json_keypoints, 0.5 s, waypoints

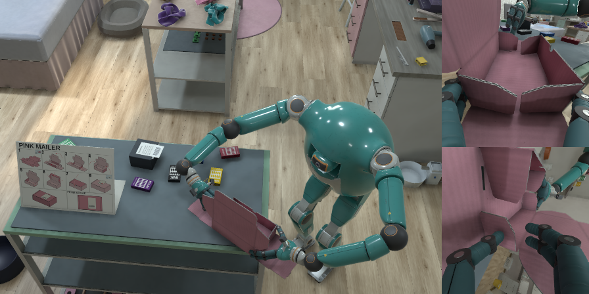R 639 -152 915, 2 94 -35, -22 35 91, 32, tips 0 -26 145, 12 23 147, -12 23 147. L 575 70 884, 17 -92 -34, -98 -18 2, 126, tips 0 88 138, 12 -76 144, -12 -77 145. Base. Camera 1339 681 2467, -45 -52 -73, -76 65 0
{"right": {"points": [636.7, -264.3, 957.4, 644.9, -161.1, 891.4, 633.4, -143.0, 938.7], "thumb": [0.0, -25.9, 145.2], "index": [11.5, 23.3, 146.6], "middle": [-11.5, 23.0, 146.7]}, "left": {"points": [555.6, 180.5, 925.7, 503.7, 56.1, 886.2, 647.2, 83.0, 882.8], "thumb": [0.0, 87.6, 138.0], "index": [11.5, -75.5, 144.4], "middle": [-11.5, -77.1, 144.5]}, "base": [0.0, 0.0, 0.000]}

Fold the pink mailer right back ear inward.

{"right": {"points": [644.4, -204.0, 958.4, 650.5, -101.3, 892.0, 639.9, -83.6, 936.4], "thumb": [0.0, -23.6, 145.9], "index": [11.5, 23.2, 146.7], "middle": [-11.5, 22.9, 146.8]}, "left": {"points": [555.2, 177.5, 924.6, 503.8, 52.7, 885.5, 647.2, 80.4, 881.5], "thumb": [0.0, 73.6, 145.0], "index": [11.5, -61.9, 149.0], "middle": [-11.5, -66.5, 148.3]}}
